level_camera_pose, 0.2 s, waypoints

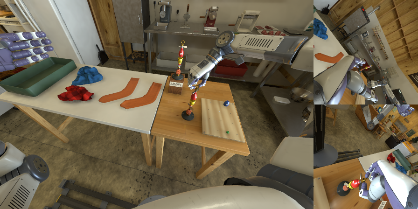R 195 365 458, 0 100 0, -94 0 -34, 8, tips 18 28 106, 18 59 108, 6 43 74, -10 40 66, -21 39 59. L -293 88 283, 97 -7 23, 22 -20 -96, 96, tips 15 12 123, 21 -106 124, 4 -106 125, -13 -107 122, -28 -104 102. Camera 1386, 0 73 69, 100 0 0
R549591364500600500406500466008t500500500i500500500m500500500r500500500l500500500 L427522321597493523522480404096t500500500i500500500m500500500r500500500l500500500

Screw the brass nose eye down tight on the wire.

R550591364500600500401500513002t500505499i500499498r500500498l500500499 L427522320597493523522480404096
